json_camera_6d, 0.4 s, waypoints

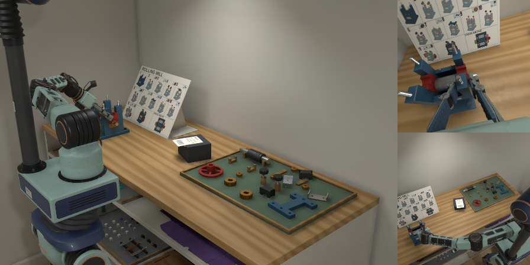R -437 -80 2216, 55 49 68, 64 27 -72, 29. Base. Camera 830, -1 -93 -36
{"arm": {"position": [-0.437, -0.080, 2.216], "rotation": [0.534, -0.829, 0.165, 0.642, 0.271, -0.718], "gripper": 0.029}, "base": [0.000, 0.000, 0.000]}

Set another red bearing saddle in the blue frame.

{"arm": {"position": [-0.437, -0.080, 2.216], "rotation": [0.534, -0.829, 0.165, 0.642, 0.271, -0.718], "gripper": 0.039}, "base": [0.000, 0.000, 0.000]}
